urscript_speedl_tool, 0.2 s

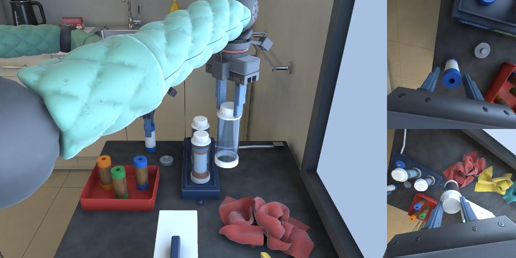R 82 312 669, 0 100 0, 67 0 -74, 41. L -152 553 1001, -1 100 0, 0 0 -100, 55. Camera 1416, 0 48 88, 100 0 0

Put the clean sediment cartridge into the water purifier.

speedl(in_tool([0.000, 0.000, 0.000, 0.00, 0.00, 0.00]), a=5) # right
rq_move(183) # right
speedl(in_tool([0.000, 0.000, 0.000, 0.00, 0.00, 0.00]), a=5) # left
rq_move(180) # left
